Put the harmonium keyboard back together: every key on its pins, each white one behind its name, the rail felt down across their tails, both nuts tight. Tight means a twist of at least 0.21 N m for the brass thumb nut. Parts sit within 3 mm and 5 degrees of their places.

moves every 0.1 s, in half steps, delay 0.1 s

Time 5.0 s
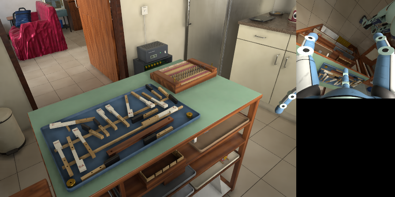C533 R603589357500600500425500434142t500418647i571541647m429541647e572484288

hold
R500494502
R498480502e502480500
R498470502e504464502
R498476502e506464504
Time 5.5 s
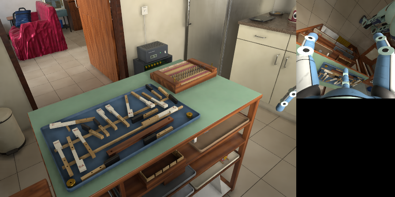C533 R603586357500600500425500434142t500418647i571541647m429541647e572483287

R500496500
hold
hold
hold
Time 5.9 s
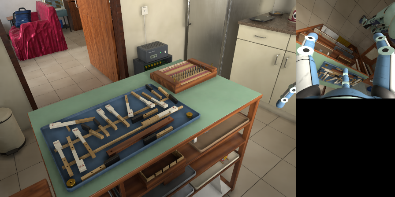C533 R603584357500600500425500434142t500418647i571541647m429541647e573478288

hold
R472500500500496500500t500505500i495497500m505497500
R444500494500492500500t500512500i490494500m510494500
R410500490500486500500i490494500m510494500
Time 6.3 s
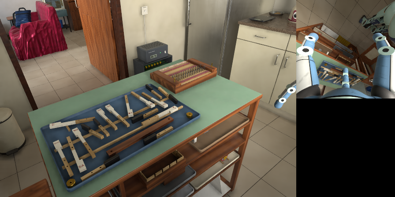C533 R599584357500600500426500433141t500421647i568539647m432539647e572478287

R387500489502482502500t500509499i491495499m509495499
R372500490502478502500t500506500i491495500m509495500
R370500490500474502500t500506500i490495500m510495500
R370500490500470504500t500506500i490494500m510494500
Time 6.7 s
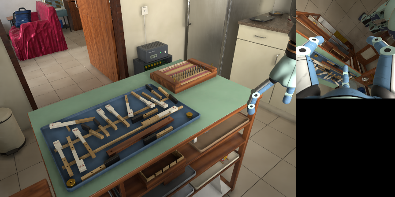C533 R574584354500600501436501423114t500433647i555532647m445532647e565476281

R368500489502468504500t500507500i490494500m510494500
R366500489502466504500t500507500i490494500m510494500
R368500489500466506500t500508500i490494500m510494500
R370500490500466506500t500508500i490494500m510494500
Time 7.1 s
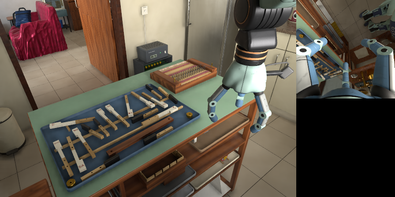C533 R546584352499600501457501410090t500442647i544525647m456525647e560476279

R370500490500464506500t500509500i490494500m510494500
R366500489500462504500t500509500i489494500m511494500
R368500489500462504500t500511500i489494500m511494500
R366500489500462506500t500512500i489494500m511494500
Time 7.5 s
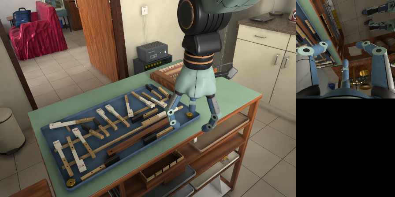C533 R518584350497600501483500402064t500453647i532518647m468518647e554477282

R368500489500464506500t500512500i495497500m505497500
R368502489500464506500t500512500i495497500m505497500
R366502489500464506500t500512500
R368508491500466504500t500504499i493496498m507496498
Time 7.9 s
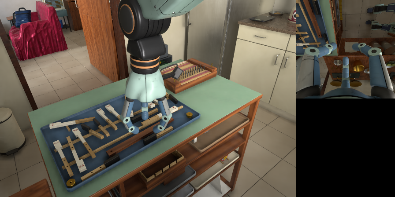C533 R490584348495600499510500400042t500468647i524514647m476514647e543482287

R374518492500468504500t500513495i481489491m519489491
R384548490500470504500t500504499i495497498m505497498
R404578492500474504500t500512496i488493494m512493494
R434598496498478504500t500497503i510506505m490506505
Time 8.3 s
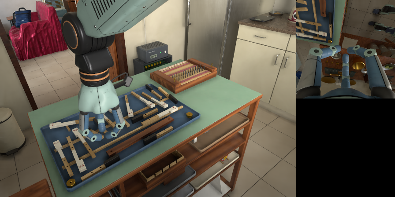C533 R464591346494600498532500405017t500478644i512507642m488507643e529490294

R462604500498480504500
R484586501500486504500
R494558502502492504500
R498530500i502501500m498501500
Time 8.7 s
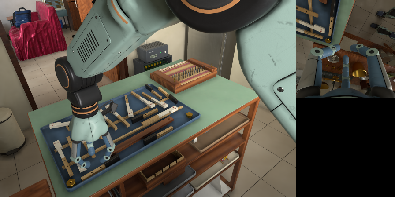C533 R457611345493600496544499410032t500475647i520512647m480512647e518501301

hold
hold
hold
hold
B506498499
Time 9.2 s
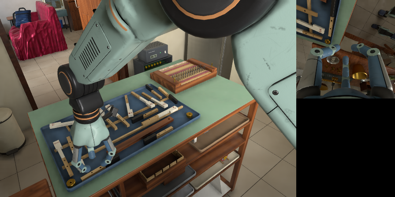C533 R456613345492600496545500411034t500475647i521512647m479512647e517502301

B516493496
B527488494
B538484492
B547480490
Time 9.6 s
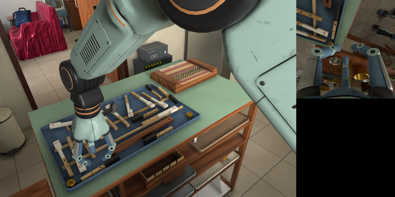C533 R455613352492600497544501410034t500475647i521512647m479512647e515502308

B553477488
B557474487
B560473486
B559474487
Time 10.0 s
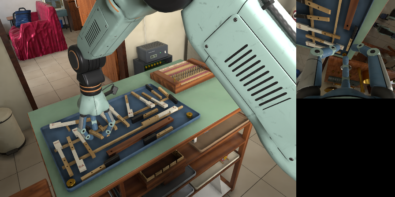C533 R452613379492600497541500409034t500475647i521512647m479512647e510502333

B557475487
B552477488
B545480490
B537484492
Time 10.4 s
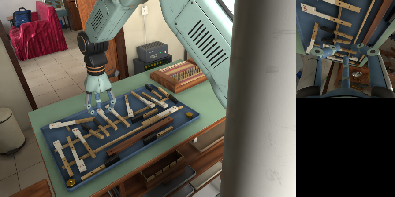C533 R449613410492600497537500407034t500475647i521512647m479512647e506502361

B527489494
B516493496
hold
hold
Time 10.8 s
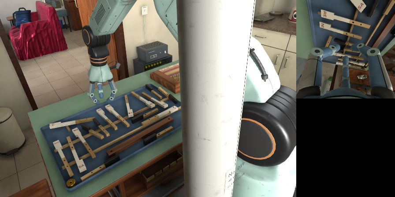C533 R448613426492600497535500406034t500475647i521512647m479512647e503502375

hold
hold
hold
hold
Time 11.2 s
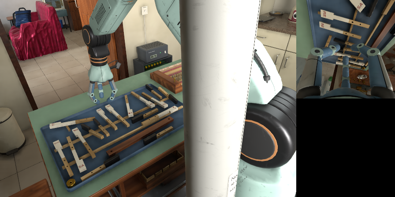C533 R448613425491600497535500406034t500475647i521512647m479512647e504502375

hold
R480500499
R456500499
R428500499
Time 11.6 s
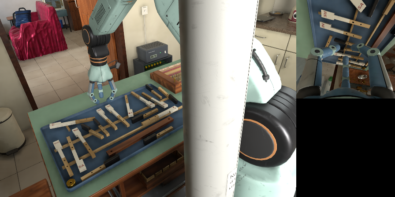C533 R447613425491600497535500406034t500475647i521512647m479512647e503503375

R410500498
R396502497
R392502499
R398502499
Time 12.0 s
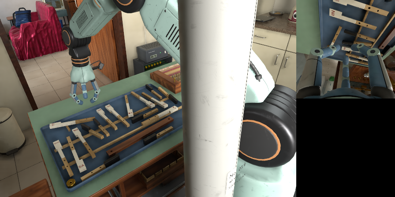C533 R428613425492600497535500406034t500475647i521512647m479512647e493513376

R412504498
R436506498
R458508499
R480504501
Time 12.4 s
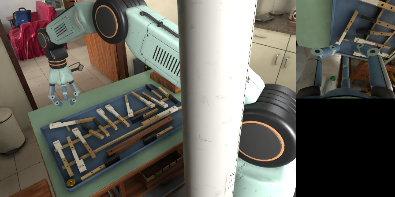C533 R409614425492600497535500406034t500475647i521512647m479512647e482529377

hold
hold
R502500500
hold
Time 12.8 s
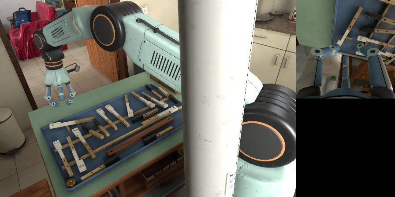C533 R407614425492600497535500406034t500475647i521512647m479512647e480532377

R500506500
R498530502
R498558502
R498576502
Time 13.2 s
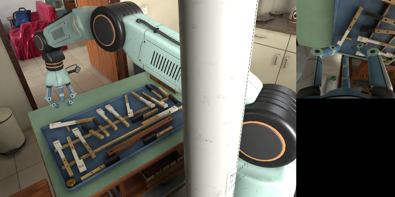C533 R407617425492600497535500406034t500475647i521512647m479512647e480533378

R500582502
R500576502
R500562502
R500544500
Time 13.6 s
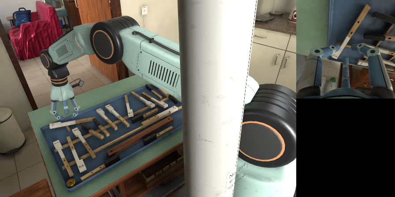C533 R406633425492600497535500406034t500475647i521512647m479512647e478542379

R500530500
R500520500
R500514500
R500506500
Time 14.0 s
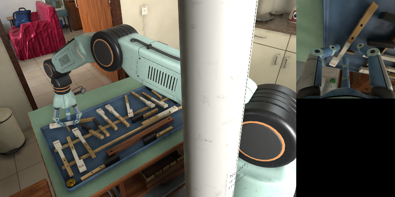C533 R406641425492600497535500406034t500475647i521512647m479512647e477546380

hold
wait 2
Rt500506500i496498500m504497500
hold
Rt500506500i496497500m504498500
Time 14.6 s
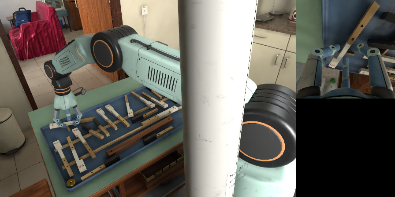C533 R406642425492600497535500406032t500476647i521512647m479512647e477546380

Rt500506500i496497500m505498500
Rt500506500i496497500m504498500
Rt500506500i496498500m504497500
Rt500500499i500500499m505497500
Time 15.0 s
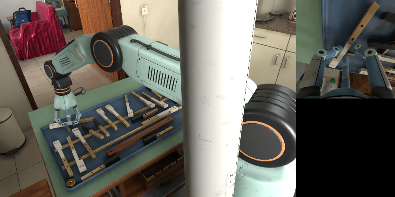C533 R406642425491600497535500406020t500483647i516509647m484510647e477546380

Ri501500500m505496500
Rt500507497i495496497m504496497
Rt500514495i488492494m509494494
Rt500518492i482489490m513491490
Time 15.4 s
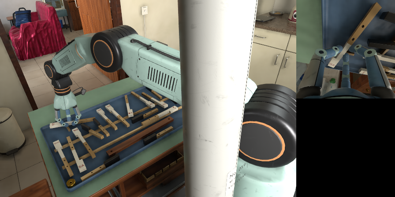C533 R406642425492600497535500406017t500483647i515509646m488508647e477546380

Rt500518491i486489491m513489490
R500492500t500516492i489490493m511489492
R500476500m510490493
R504450504500502500500
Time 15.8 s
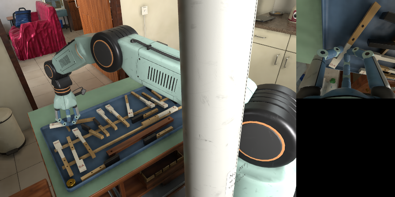C533 R406641425492600497535500406008t500485647i506508643m493508644e477546380

R513426511500506498500
R534418528500518498500
R563424550502532498500
R586446570502544498500
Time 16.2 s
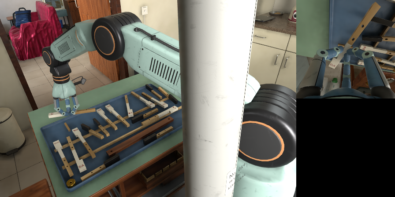C533 R410627428492600498529500404008t500485647i506508643m493508644e480536380

R595472578502552496500
R597492581502558494500
R599498583502564494500i492489493
R601500583502566494500
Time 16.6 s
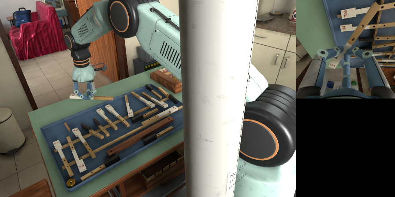C533 R430620444494600503492502400008t500485647i506508643m494508644e491526385

R603500583502566494500
R603500585500564494500
R601500585500562494500
R597502581500554494500
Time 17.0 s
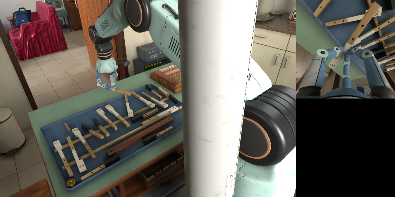C533 R449620460499600505451504413008t500485647i506508643m494508644e500527393

R591500574500544494500
R578500563500534496500
R557500548500522498500
R532500528500510498500
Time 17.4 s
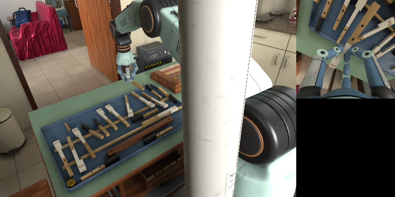C533 R472620478504600504421506440008t500485647i506508643m494508644e508534402

R513500511500504498500
Rm509489493
hold
hold
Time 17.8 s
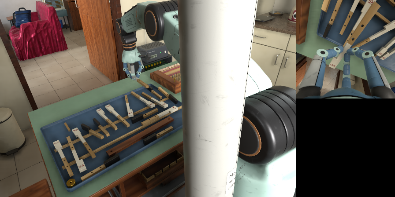C533 R476620482505600503417506444008t500485647i506508643m494508644e510536404

B500499500
B500496500
B500490500
B501485500
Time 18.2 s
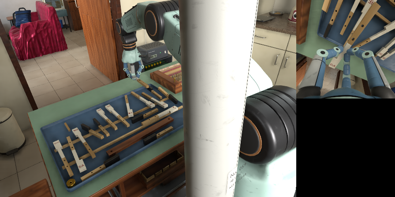C533 R477620482506600503418507444008t500485647i506508643m494508644e511536404

B502480500
B502475500
B502471501
B502469501
